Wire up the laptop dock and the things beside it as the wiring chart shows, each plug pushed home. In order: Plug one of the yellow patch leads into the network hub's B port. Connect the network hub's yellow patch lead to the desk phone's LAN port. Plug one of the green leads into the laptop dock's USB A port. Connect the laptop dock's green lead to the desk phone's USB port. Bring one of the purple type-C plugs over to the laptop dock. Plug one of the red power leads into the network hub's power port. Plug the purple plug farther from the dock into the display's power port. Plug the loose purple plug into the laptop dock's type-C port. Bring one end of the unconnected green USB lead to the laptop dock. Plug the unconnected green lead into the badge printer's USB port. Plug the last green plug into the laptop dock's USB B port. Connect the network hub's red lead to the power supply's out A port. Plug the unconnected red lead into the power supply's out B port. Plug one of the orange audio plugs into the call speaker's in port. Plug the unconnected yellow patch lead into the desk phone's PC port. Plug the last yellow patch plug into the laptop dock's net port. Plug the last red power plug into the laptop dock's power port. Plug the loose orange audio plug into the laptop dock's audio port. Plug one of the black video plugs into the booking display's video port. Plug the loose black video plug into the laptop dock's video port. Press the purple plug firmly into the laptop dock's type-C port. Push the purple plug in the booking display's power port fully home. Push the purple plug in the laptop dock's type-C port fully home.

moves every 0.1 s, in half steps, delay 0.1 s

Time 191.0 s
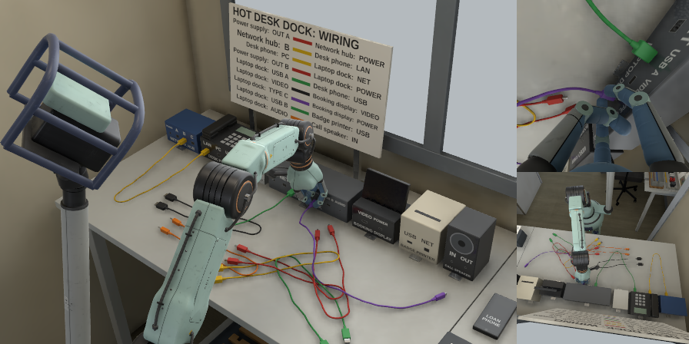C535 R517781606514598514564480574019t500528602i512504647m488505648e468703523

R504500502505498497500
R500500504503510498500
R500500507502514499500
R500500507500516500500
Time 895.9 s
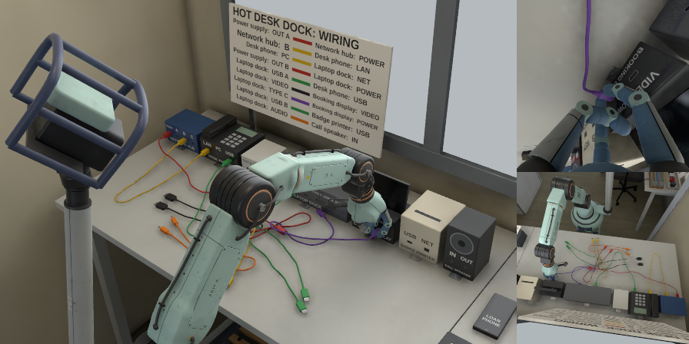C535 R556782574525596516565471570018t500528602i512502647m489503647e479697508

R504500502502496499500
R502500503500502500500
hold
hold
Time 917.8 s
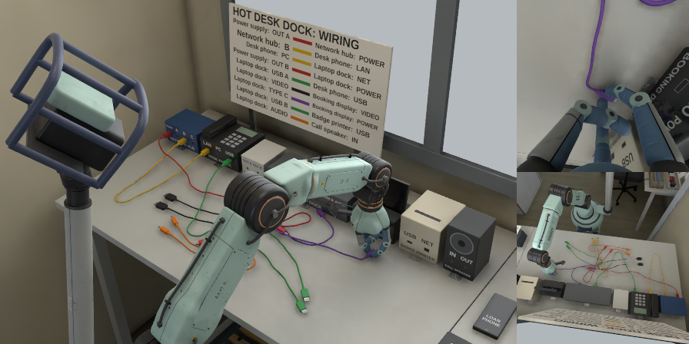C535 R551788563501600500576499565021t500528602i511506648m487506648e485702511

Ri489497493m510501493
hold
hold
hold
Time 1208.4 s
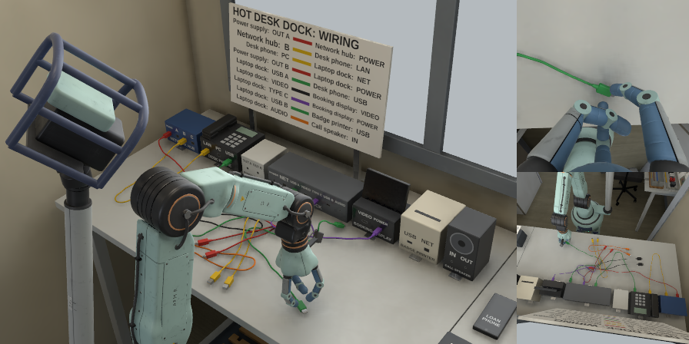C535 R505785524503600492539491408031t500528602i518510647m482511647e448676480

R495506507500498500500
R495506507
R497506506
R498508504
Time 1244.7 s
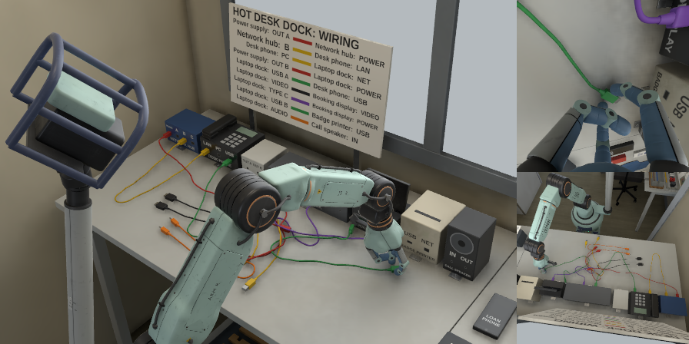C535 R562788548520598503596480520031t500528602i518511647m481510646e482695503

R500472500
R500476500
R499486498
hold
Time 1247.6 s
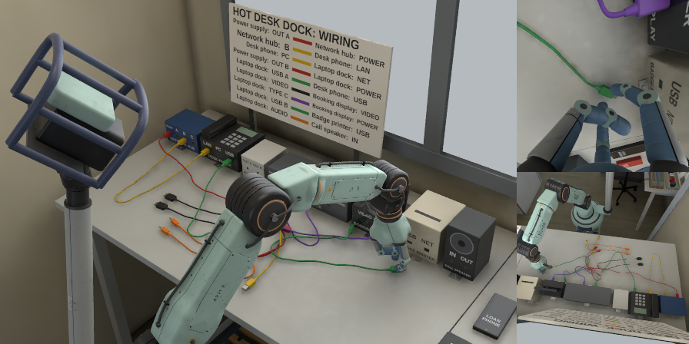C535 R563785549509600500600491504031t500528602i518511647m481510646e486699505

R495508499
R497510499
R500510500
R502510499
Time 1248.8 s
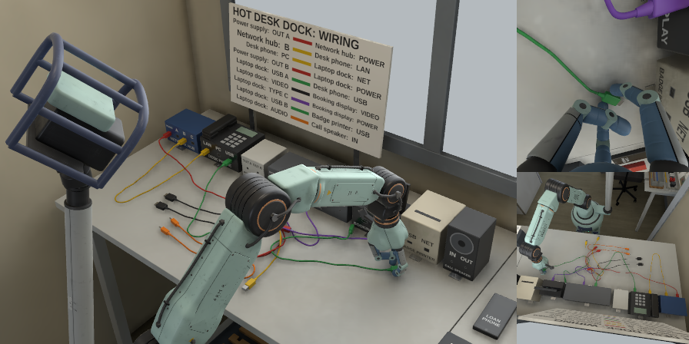C535 R562789549509600500600491503030t500528602i518511647m482511647e486699505

Ri501500500m499499500
Ri501500499m499499499
R500500500
R500498500i500500499
Ri499500500
Rm500501501
hold
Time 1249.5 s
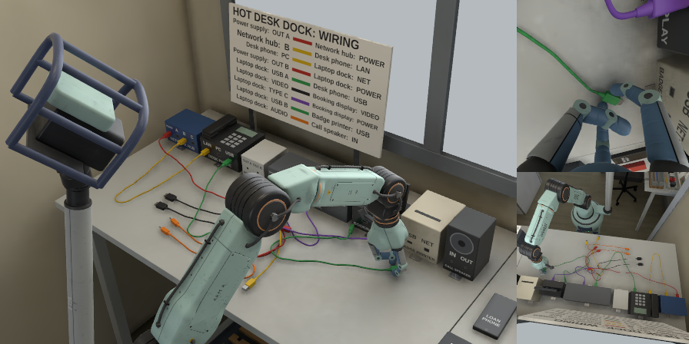C535 R562789549509600500600491503031t500528602i519510646m482510646e486699505

hold
Ri499499501
hold
Ri499499500
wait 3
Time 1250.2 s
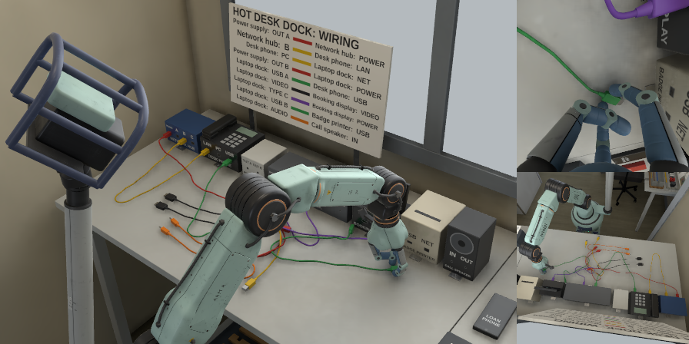C535 R562789549509600500600491503030t500528602i517509647m481511647e486699505

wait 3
Ri492496500m508495499
hold
Ri493496500m507496500
Ri489495498m511495498
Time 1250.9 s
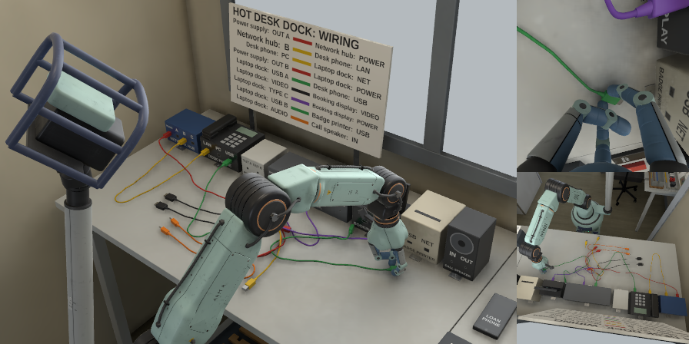C535 R562789549509600500600491503025t500528602i514507648m484508647e486699505

Ri485494496m516494496
Ri481493493m519493494
Ri478493489m523493490
Ri476495487m525494487
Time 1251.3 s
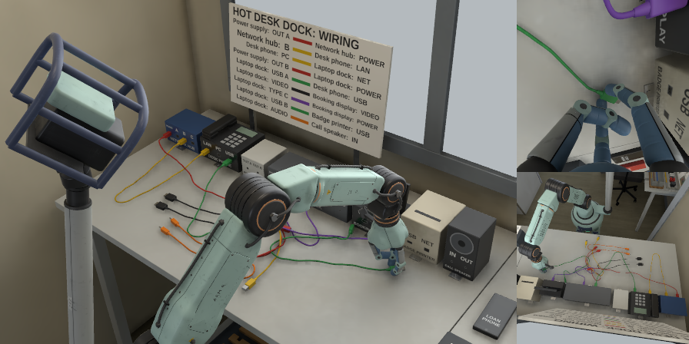C535 R562788549509600500600491503022t500528602i513505650m485506650e486699505

Ri476499488m524498488
hold
hold
hold
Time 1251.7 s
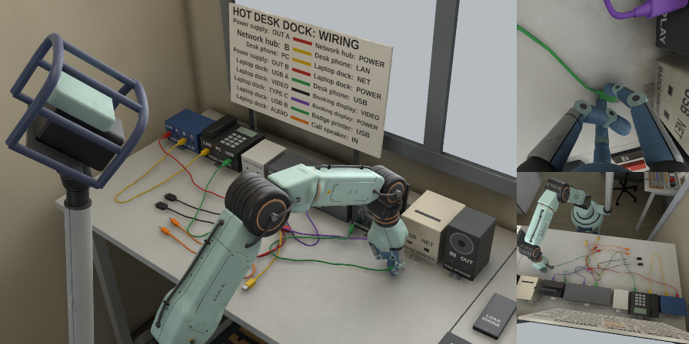C535 R562788549509600500600491503021t500528602i513503649m486505649e486699505

R497498499500494500500
R496490498500490500500
R496484498501488502500
R499482498499486503500
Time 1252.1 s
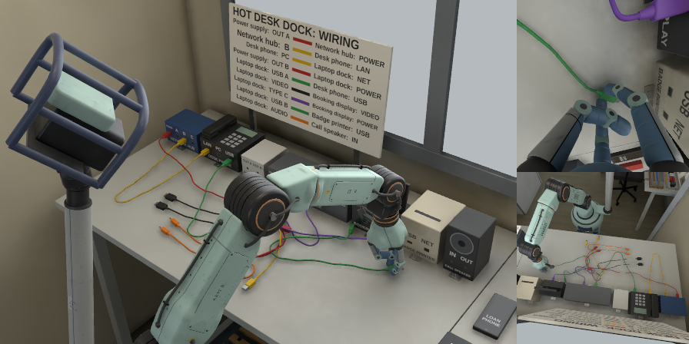C535 R561787549509600501599491507022t500528602i513504649m486506649e486699504

R500484500498484501500
R498486501500482500500
R498488501501482502500
R501490502499482503500
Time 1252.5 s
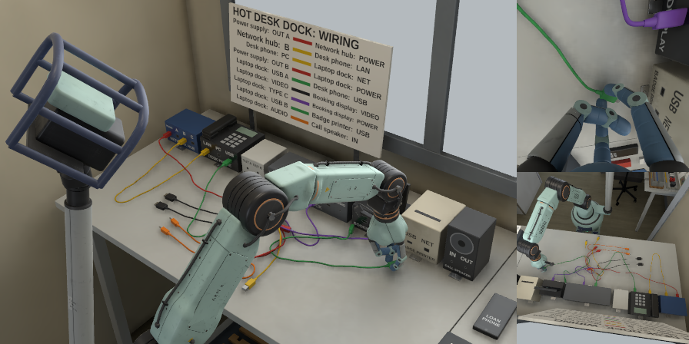C535 R561784549508600501598492519021t500528602i513504649m486506649e485698504

R502494503500480500500
R503496505500478500500
R505496504500478500500
R507498505500478500500
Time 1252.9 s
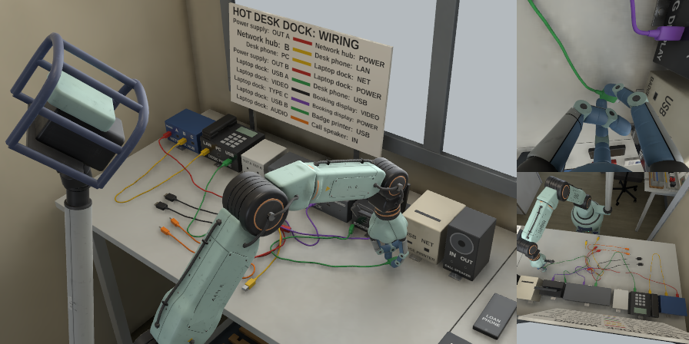C535 R561782549507600503594492533022t500528602i513504649m486506649e485698504

R507498505499476498500
R507498505501474497500
R508496502502474499500
R510496501502474499500
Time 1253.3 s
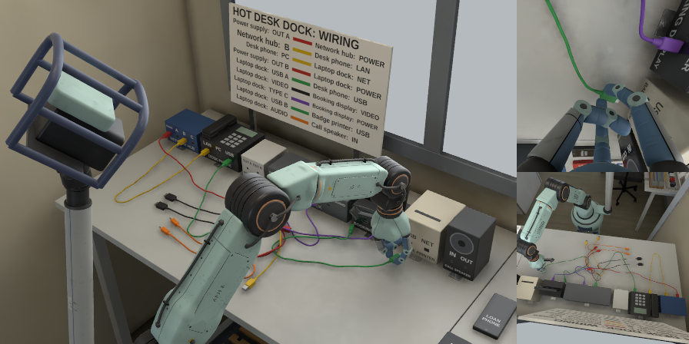C535 R563782550508600504586491550021t500528602i513504649m486506649e486699504

R511496503502476499500
R512496505502478499500
R512498509499482498500
R514500513499486498500
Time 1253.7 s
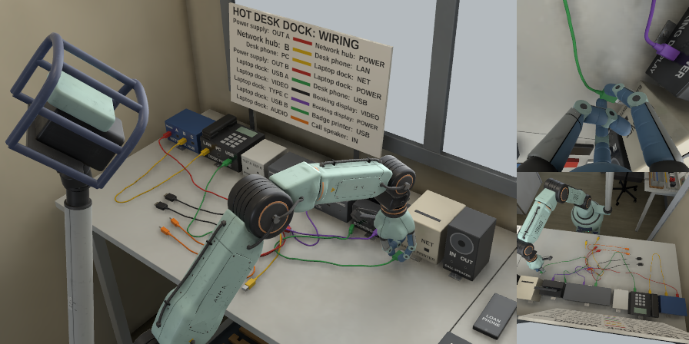C535 R565781551507600507575490565022t500528602i513504649m486506649e488700504

R514500515502490499500
R515500517
R513500518500496500500
R512502516
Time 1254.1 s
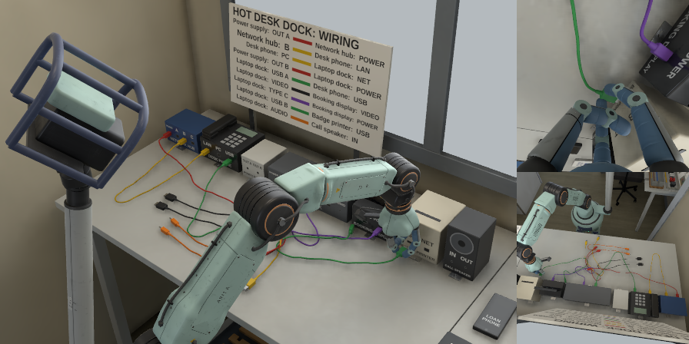C535 R568781554507599508570490571021t500528602i513504649m486506649e491703506

R506502510
R502500503
hold
R500500500
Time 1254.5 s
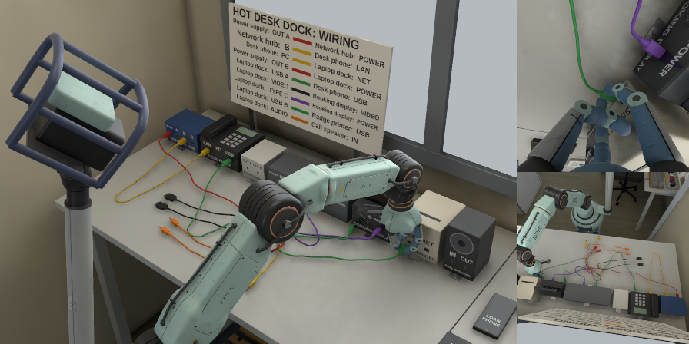C535 R570781557507599507569490572022t500528602i513504649m486506649e492706507

hold
hold
hold
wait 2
R501498502
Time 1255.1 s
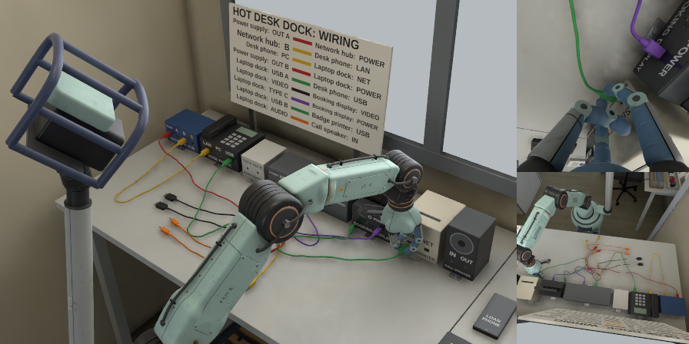C535 R570781557507599507569490572022t500528602i513504649m486506649e492706507

R502496503
R502498503
R502500503
R504500502
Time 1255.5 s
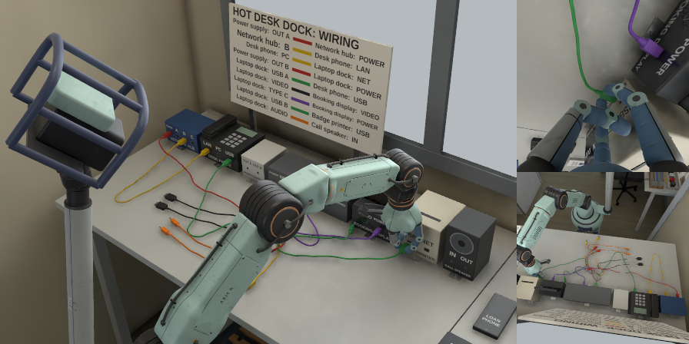C535 R570780557507599507569490572022t500528602i513504649m486506649e493706507

R504498502
R502500503
R502500503i504501500m496500500
hold
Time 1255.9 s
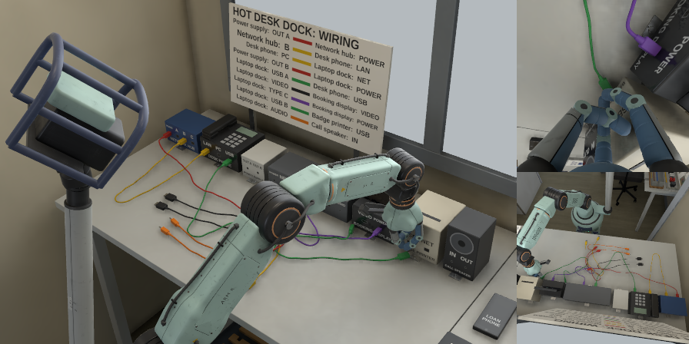C535 R571780558507599507569490572012t500528602i504504646m494506646e493707508

hold
Ri502501501
hold
hold
R494498494
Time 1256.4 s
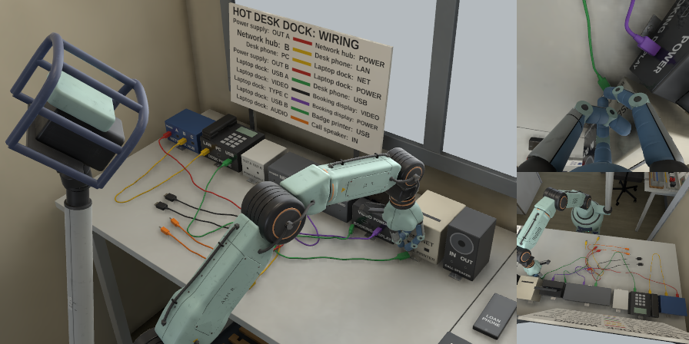C535 R571780558507599507569490572017t500528602i509505647m490506646e493707508

R488496488
R486496487
R485498490
hold
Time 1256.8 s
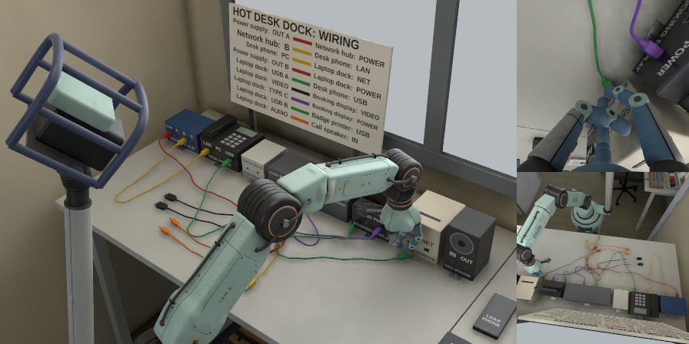C535 R569780556507599507569490572017t500528602i509505647m490506646e491705507

R496500498
hold
hold
Ri509505500m492505501
Rm492505500
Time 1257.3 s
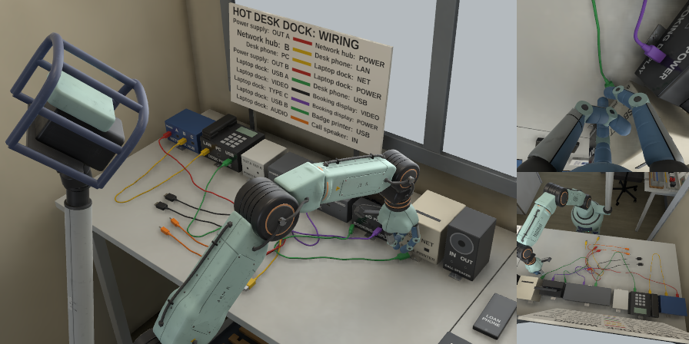C535 R568780555507599507569490572017t500528602i509505647m490506646e490703506

hold
hold
hold
hold
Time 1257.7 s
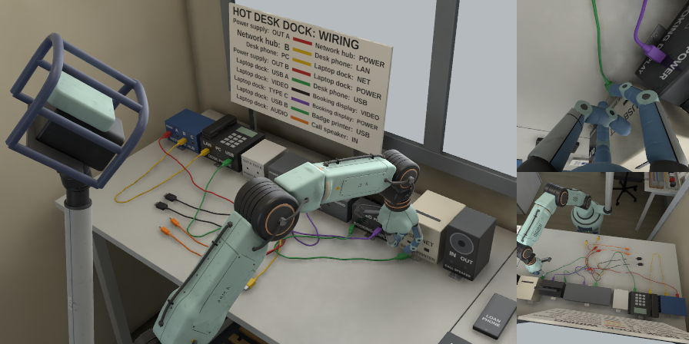C535 R568780555507599507569490572030t500528602i518510647m482511646e490703506

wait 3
R498500501500506500500
R497502502502512499500
R494504501502516499500
R492506502501518497500
